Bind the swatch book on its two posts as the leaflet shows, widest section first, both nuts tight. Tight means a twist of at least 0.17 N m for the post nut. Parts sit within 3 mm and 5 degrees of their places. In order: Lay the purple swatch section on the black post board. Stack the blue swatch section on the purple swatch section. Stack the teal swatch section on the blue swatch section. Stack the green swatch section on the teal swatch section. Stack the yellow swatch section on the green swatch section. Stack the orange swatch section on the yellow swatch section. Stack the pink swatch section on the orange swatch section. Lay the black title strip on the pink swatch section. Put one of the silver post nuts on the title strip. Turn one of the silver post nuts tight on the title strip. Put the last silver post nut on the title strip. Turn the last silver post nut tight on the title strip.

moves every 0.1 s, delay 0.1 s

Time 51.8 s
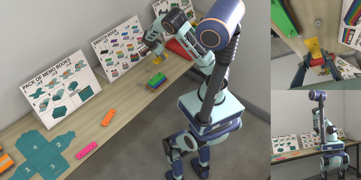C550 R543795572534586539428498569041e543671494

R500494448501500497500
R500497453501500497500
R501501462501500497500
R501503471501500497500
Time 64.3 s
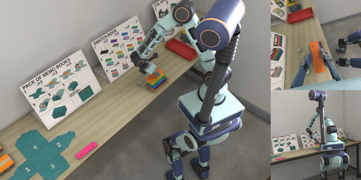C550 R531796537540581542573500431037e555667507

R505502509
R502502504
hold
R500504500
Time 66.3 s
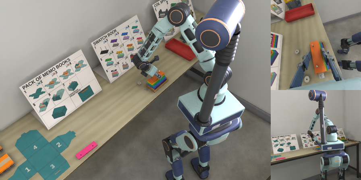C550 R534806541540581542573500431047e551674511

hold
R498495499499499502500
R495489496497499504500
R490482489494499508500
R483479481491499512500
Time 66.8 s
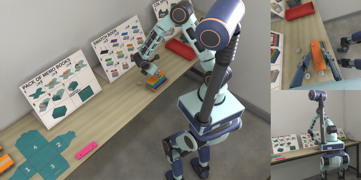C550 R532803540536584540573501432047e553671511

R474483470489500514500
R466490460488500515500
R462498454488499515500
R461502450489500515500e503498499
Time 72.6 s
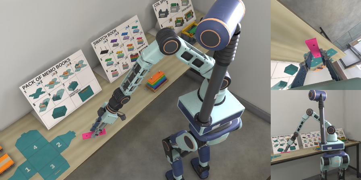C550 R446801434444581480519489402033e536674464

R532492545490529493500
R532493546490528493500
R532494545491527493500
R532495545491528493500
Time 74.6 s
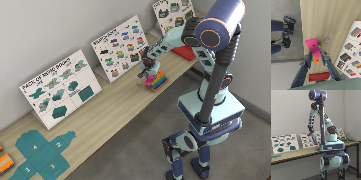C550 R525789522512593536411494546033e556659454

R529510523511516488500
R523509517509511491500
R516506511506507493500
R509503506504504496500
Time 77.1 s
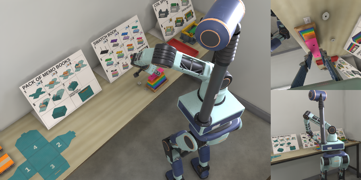C550 R532799542543578546427499568033e529685451

R500502500
R500505500
R500509500
R500511500
R500509500
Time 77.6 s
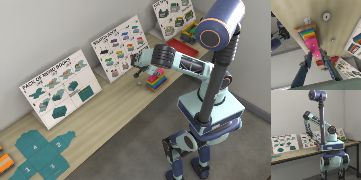C550 R532801542543578546427499568033e528687451

R500506500500500500510
hold
hold
hold
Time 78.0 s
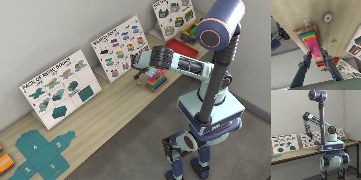C550 R532804542543578546427499568043e527688451

hold
hold
R502495502500500501500
R504489505499499502540
R510482513499498504540
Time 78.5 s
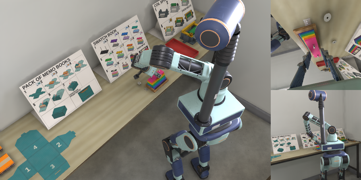C550 R533801543541579546427499568043e529685452

R517478521499498506540
R527480530499498507540
R536484539499497507540
R542490542500497506540
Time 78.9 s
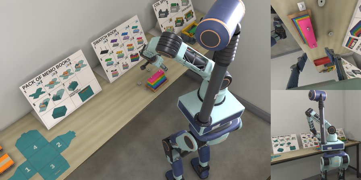C550 R542794553533582546425493566084e535676458

R543495542500498504540
R544499542500498502533
R545501542
R547502541501500498500
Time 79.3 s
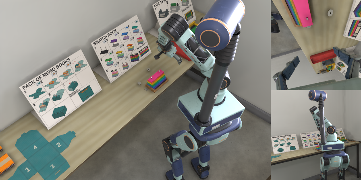C550 R562792571527584546423490563138e542668477

R546502539502500496500
R545503537502500495500
R541503533501501494500
R534502529501501494500
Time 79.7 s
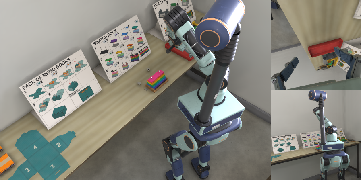C550 R582794588532582547423494563138e545670496

R526502521501501494500
R517502513501501495500
R511501508
R505500504500500499500
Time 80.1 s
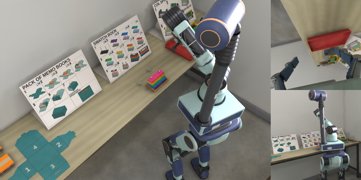C550 R592794596539579547423500564138e544676506

hold
R499500500
hold
hold
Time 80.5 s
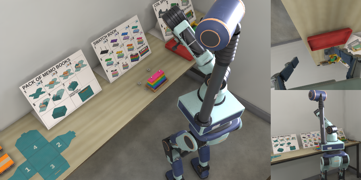C550 R593794597539579547423500564138e545676506

hold
B500499500
B501496500
B502491500
B503485500
B504481500
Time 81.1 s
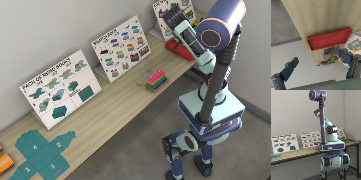C550 R594794598539579547423500564138e546676507

B505477500
B506473500
B507470500
B508467500
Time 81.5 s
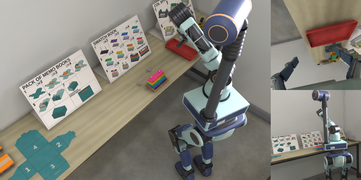C550 R602794604539579547423500564138e554676513

B508465500
B508464500
B508463500
B509463500
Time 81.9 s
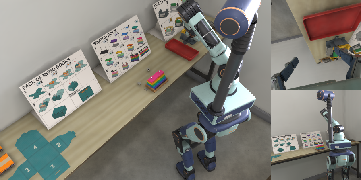C550 R614794614539579547423500564138e565676523

B508464500
B508465500
B507467500
B507469500
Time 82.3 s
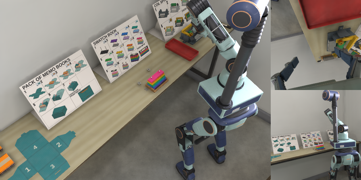C550 R626794624539579547423500564138e578676534

B506472500
B506476500
B505480500
B504484500
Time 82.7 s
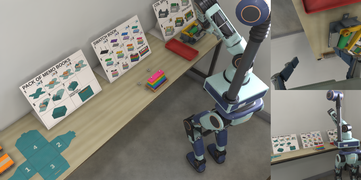C550 R636794632539579547423500564138e588676542

B502489500
B501493500
hold
hold
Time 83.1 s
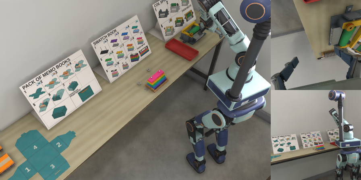C550 R640794636539579547423500564138e592676545

hold
hold
hold
R502500502498498500500
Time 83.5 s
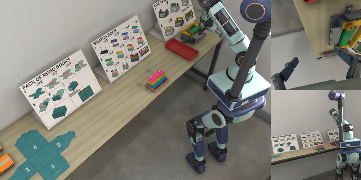C550 R640794636539579547423500564138e592676545

R505499504495495500500
R510499509492490501500
R514499513489484501500
R518499518486478500500e563481529
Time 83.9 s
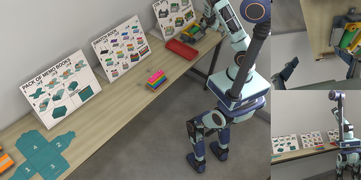C550 R643794638534583544417505555138e600672550

R521499523484474499500e567487531
R523501526485471498500e567495531
R523503528487470497500e564503529
R523505528488469496500
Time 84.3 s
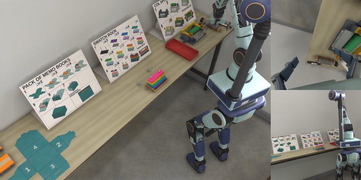C550 R652795648522592534403517516138e627667563

R524505529489468495500
R525505530491467494500
R524506529493467494500
R524506530494466494500
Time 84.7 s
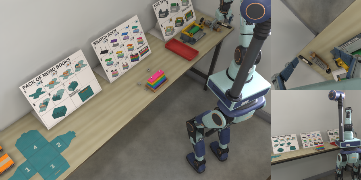C550 R662798661515595527409524466138e649673574

R523505530494467493500
R523504529495467491500
R521505529496466490500
R520505528497466490500
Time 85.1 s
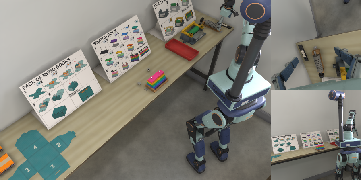C550 R672800673513596524441527424138e663684581

R517505526498466489500
R514504523498467488500
R510504522498467487500
R508505522499468486500
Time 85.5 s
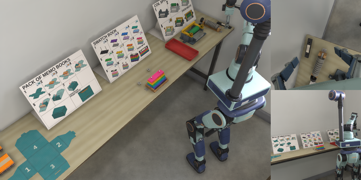C550 R679802684515595526490527404138e669695587

R507506523499468484500
R505506523500470482500
R505508523501471481500
R505509522501474480500
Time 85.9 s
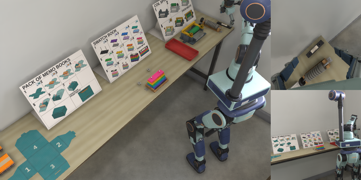C550 R682805694524591533541521411138e668703591

R507510520501477480500
R505508517502482482500
R505506512502486486500
R504505508502490489500
